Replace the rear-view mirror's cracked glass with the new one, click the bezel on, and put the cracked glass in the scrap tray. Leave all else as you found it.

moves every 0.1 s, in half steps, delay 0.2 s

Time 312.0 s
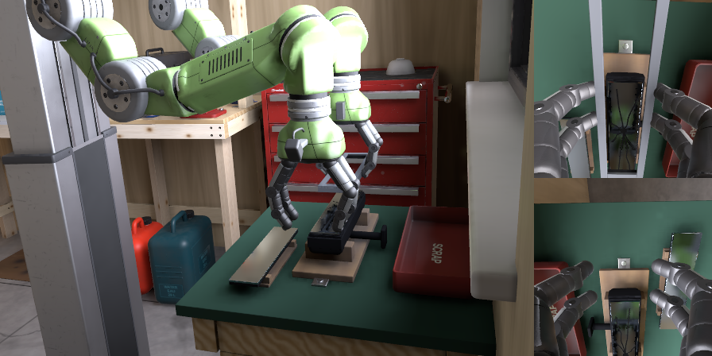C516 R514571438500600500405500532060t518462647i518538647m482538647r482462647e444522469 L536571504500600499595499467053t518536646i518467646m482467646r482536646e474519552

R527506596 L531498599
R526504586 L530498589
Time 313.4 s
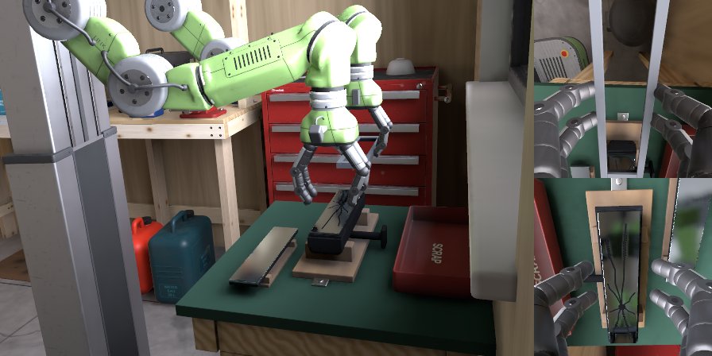C516 R522573466500600500406500533060t518462647i518538647m482538647r482462647e446521474 L546570534500600500595500467053t518536646i518467646m482467646r482536646e475520561

hold
L498498500
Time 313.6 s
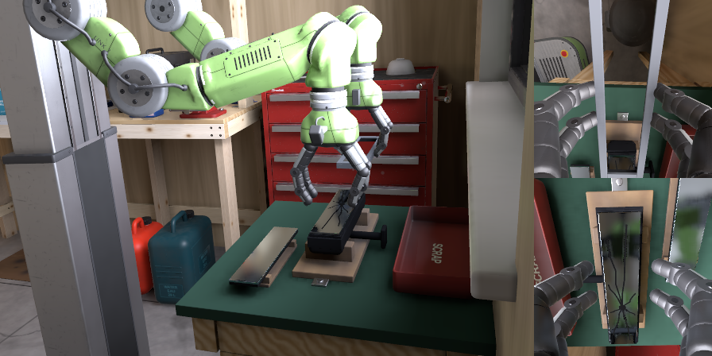C516 R522573466500600500406500533060t518462647i518538647m482538647r482462647e446521474 L546571533500600500595500467053t518536646i518467646m482467646r482536646e475520561

R501502508
R506508521
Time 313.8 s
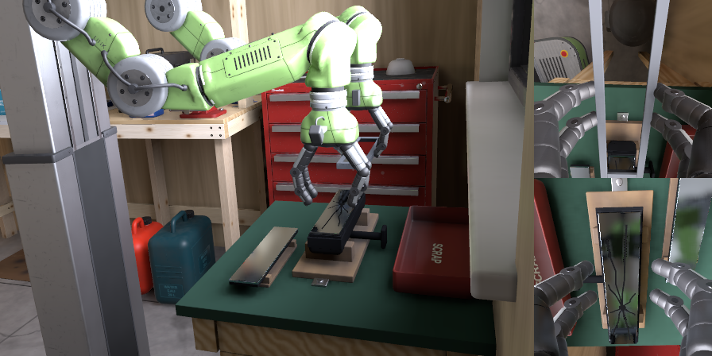C516 R522573466500600500406500533060t518462647i518538647m482538647r482462647e446521474 L546571533500600500595500467053t518536646i518467646m482467646r482536646e475520561

R514518535
R517528542
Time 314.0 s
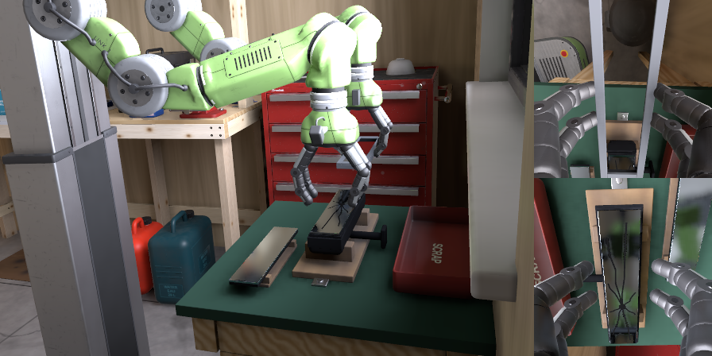C516 R523574468500600500406500533060t518462647i518538647m482538647r482462647e447522474 L546570533500600500595500467053t518536646i518467646m482467646r482536646e475520561

R512532537
R506530519
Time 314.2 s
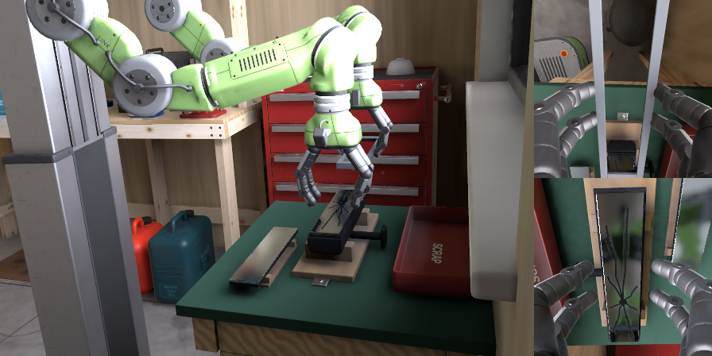C516 R525577472500600500406500533060t518462647i518538647m482538647r482462647e449522475 L546570533500600500595500467053t518536646i518467646m482467646r482536646e475520561

R501522506502500498500t500505500i500495500m500495500r500505500
R498512500
